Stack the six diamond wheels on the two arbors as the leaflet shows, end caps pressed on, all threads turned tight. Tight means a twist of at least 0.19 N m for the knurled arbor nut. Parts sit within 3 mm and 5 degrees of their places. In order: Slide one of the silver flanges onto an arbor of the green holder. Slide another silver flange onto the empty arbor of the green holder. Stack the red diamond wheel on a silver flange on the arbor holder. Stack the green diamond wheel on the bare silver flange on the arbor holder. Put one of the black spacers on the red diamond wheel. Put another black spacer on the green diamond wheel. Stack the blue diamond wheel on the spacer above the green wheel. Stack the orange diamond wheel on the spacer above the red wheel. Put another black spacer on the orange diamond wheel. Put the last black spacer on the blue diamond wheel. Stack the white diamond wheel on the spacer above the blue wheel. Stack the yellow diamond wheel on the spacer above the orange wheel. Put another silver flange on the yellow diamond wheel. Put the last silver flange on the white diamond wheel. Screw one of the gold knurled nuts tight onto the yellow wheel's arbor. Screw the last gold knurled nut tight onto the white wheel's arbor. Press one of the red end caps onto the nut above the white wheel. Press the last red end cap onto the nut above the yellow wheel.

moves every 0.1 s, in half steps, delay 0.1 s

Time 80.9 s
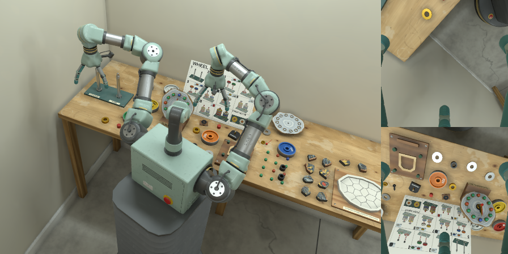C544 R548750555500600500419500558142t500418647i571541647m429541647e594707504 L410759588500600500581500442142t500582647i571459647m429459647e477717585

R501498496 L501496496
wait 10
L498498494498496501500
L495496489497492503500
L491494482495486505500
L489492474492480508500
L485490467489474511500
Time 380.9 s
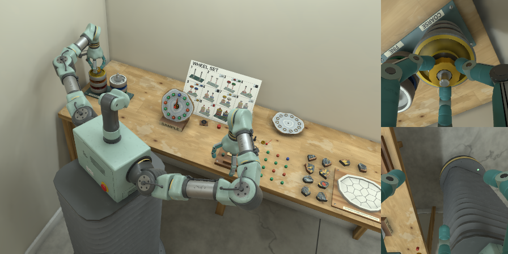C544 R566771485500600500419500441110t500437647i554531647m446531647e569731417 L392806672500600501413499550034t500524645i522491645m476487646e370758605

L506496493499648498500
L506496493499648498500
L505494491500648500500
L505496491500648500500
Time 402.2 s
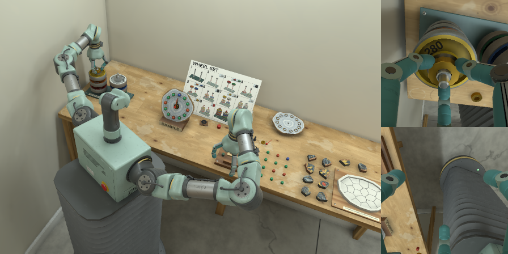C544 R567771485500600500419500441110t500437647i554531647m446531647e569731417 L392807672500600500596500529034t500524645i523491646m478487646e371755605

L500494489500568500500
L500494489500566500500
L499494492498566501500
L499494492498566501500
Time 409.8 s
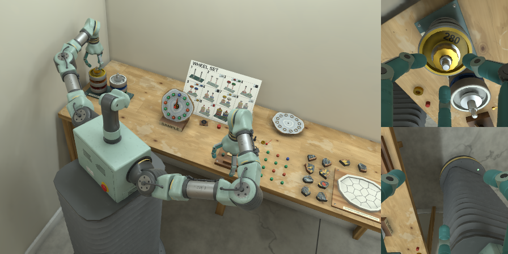C544 R567771485500600500419500441110t500437647i554531647m446531647e569731417 L392797671500600500528500596054t500535646i530482647m470483647e372753605

L562460427501490502500
L579476406501486502500
L588494393500486500500
L593508389500484500500
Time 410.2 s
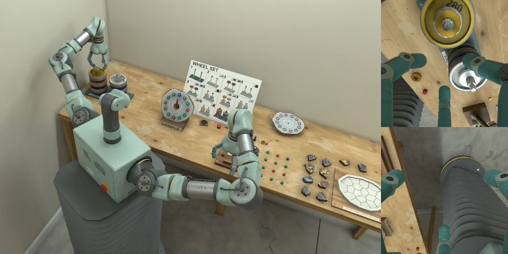C544 R567771485500600500419500441110t500437647i554531647m446531647e569731417 L404791658500600501522500598054t500535646i530482647m470483647e366752602

L593526389499484498500
L592538392499484498500
L588550393499484498500
L587558396497484499500
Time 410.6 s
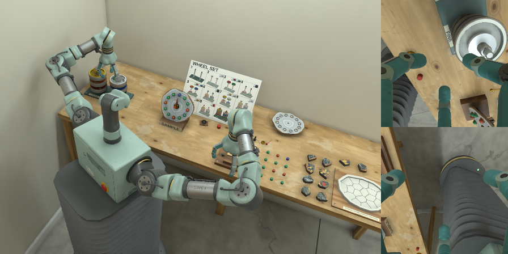C544 R567771485500600500419500441110t500437647i554531647m446531647e569731417 L417795643500600501514499599054t500535646i530482647m470483647e364756601

L584566397497484499500
L583570400497484499500e524506515
L579570406499484498500
L573566413499486498500
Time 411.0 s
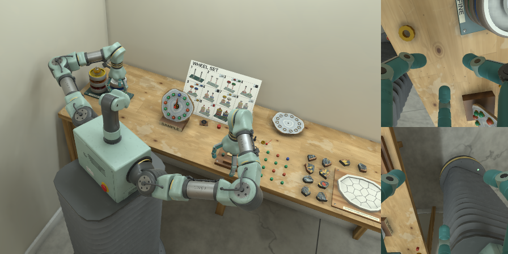C544 R567771485500600500419500441110t500437647i554531647m446531647e569731417 L431806627499600501505500600054t500535646i530482647m470483647e366758602

L558554428499488498500
L544540446499490498500
L528524464
L516514477
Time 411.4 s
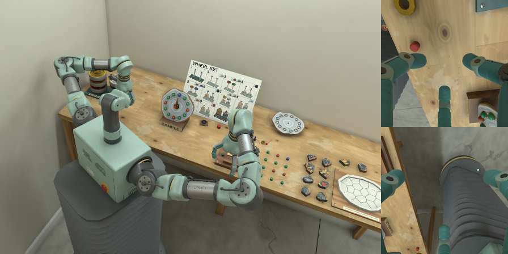C544 R567771485499600500419500441110t500437647i554531647m446531647e569731417 L441815616499600501499499600054t500535646i530482647m470483647e371759605

hold
hold
hold
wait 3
L496498502
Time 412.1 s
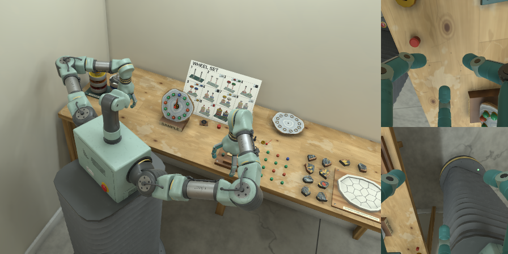C544 R567771485500600500419500441110t500437647i554531647m446531647e569731417 L442816614500600500498500600054t500535646i530482647m470483647e372760606

hold
hold
hold
hold
B501499504
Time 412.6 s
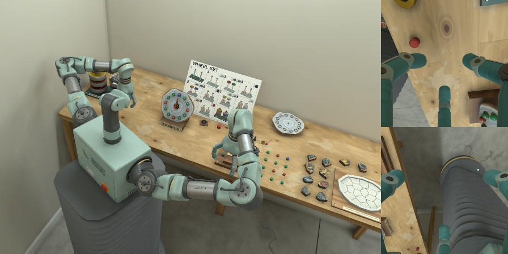C544 R567771485499600500419500441110t500437647i554531647m446531647e569731417 L442816614500600500498500600054t500535646i530482647m470483647e372760606

B505496515
L499498498 B510491531
B516487546
B520483558
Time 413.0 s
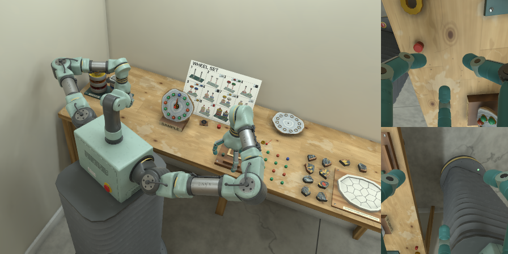C544 R570771495500600500424500435110t500437647i554531647m446531647e579731428 L435816614500600500490500599054t500535646i530482647m470483647e367760600

B523481566
B524480570
B524481570
B523483565
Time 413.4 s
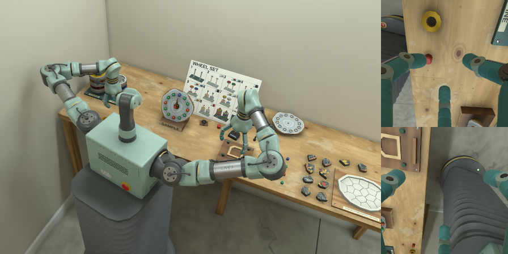C544 R578771519499600500437500422110t500437647i554531647m446531647e595731450 L424816612500600500472500596054t500535646i530482647m470483647e360760588

B520485556
B515488544
B509492530
B504496514
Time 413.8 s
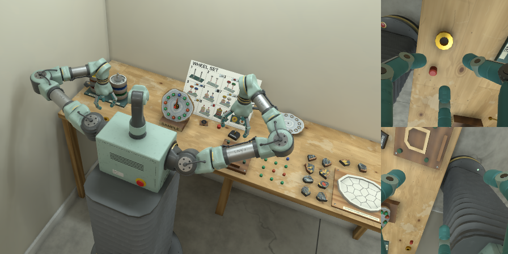C544 R580771541499600500450499414110t500437647i554531647m446531647e608731477 L414817609500600500458500591054t500535646i530482647m470483647e353760573

hold
hold
hold
hold
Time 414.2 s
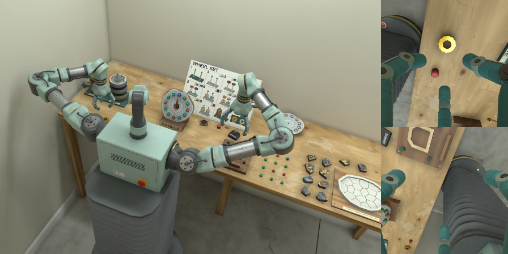C544 R579771541499600500451500413110t500437647i554531647m446531647e610731481 L412816607500600501457499590054t500535646i530482647m470483647e352760571

hold
hold
hold
hold
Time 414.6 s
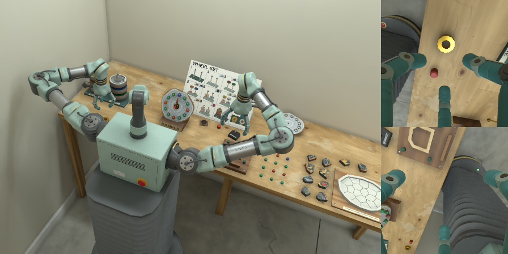C544 R579771542499600500451500413110t500437647i554531647m446531647e610731481 L412817608500600500457500590054t500535646i530482647m470483647e352760571

hold
hold
hold
L500514500500502500500
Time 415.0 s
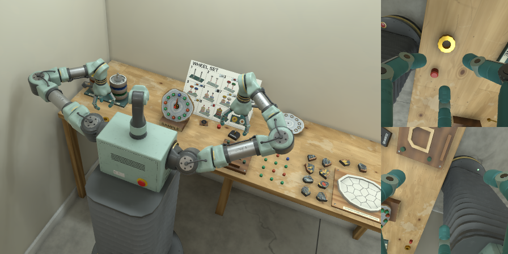C544 R579771542499600500451500413110t500437647i554531647m446531647e610731481 L412816608500600500457500590054t500535646i530482647m470483647e352760571

L500532500500506500500
L498558502500510500500
L498576502500512500500
L498586502500512500500
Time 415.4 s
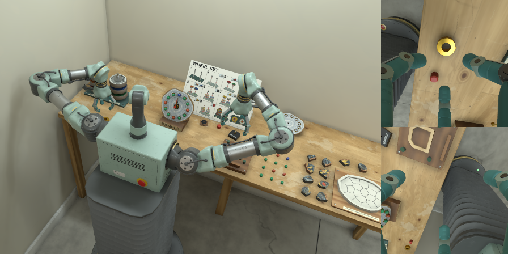C544 R579771542499600500451500413110t500437647i554531647m446531647e610731481 L412822608500600500460500592054t500535646i530482647m470483647e352761571

L498582502500510500500
L500566500
L500548500500504498500
L500528498
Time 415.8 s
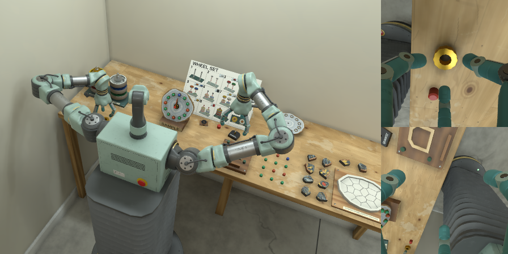C544 R579771542499600500451500413110t500437647i554531647m446531647e610731481 L412836609500600500465500594054t500535646i530482647m470483647e353765573

L500516498
hold
L500500498502500500500
hold
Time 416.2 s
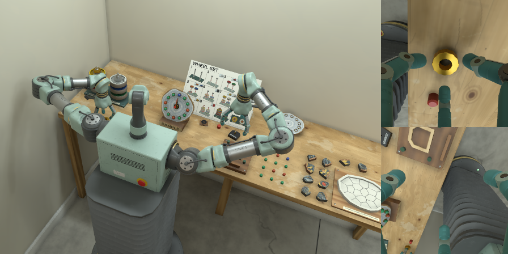C544 R579771542499600500451500413110t500437647i554531647m446531647e610731481 L412839609500600500465501594054t500535646i530482647m470483647e353767573

hold
hold
L500506498
L502516498
L502524496
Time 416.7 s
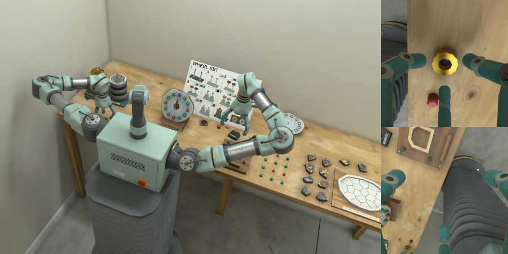C544 R579771542499600500451500413110t500437647i554531647m446531647e610731481 L412839609500600500465500594054t500535646i530482647m470483647e353767573

L502526496
L500524498
L500520498
hold
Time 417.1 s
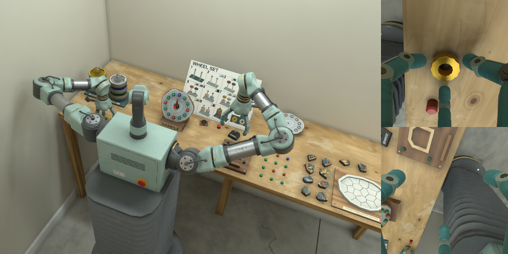C544 R579771542499600500451500413110t500437647i554531647m446531647e610731481 L413843609500600500465500594054t500535646i530482647m470483647e353768573

L500504498
hold
Lt500496500i497502500m504502500
Lt500489500i490506500m510506500
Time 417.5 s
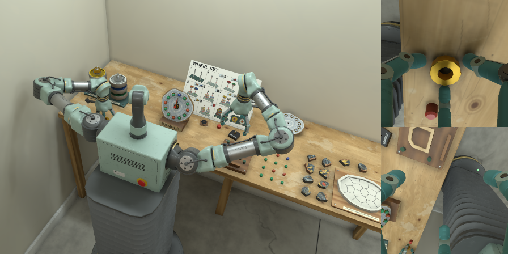C544 R579771542499600500451500413110t500437647i554531647m446531647e610731481 L413845609500600500465500594054t500535646i530482647m470483647e354769573

Lt500489500
Lt500497499i495503498m505503498
Lt500494497i492505496m509505496
Lt500490496i488507494m514508493
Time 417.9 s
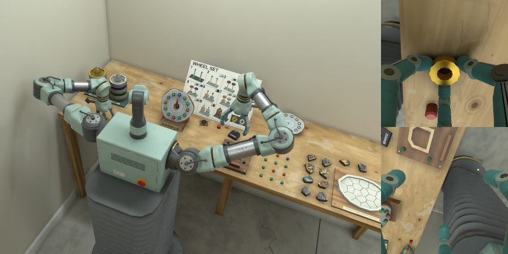C544 R579771542499600500451500413110t500437647i554531647m446531647e610731481 L412845609500600500465500594037t500527647i523487647m477487647e354769573

Lm513508494
Lt500489496i487507495m514508494
Lt500491497i489506496m511507495
Lt500494497i492504497m509506496
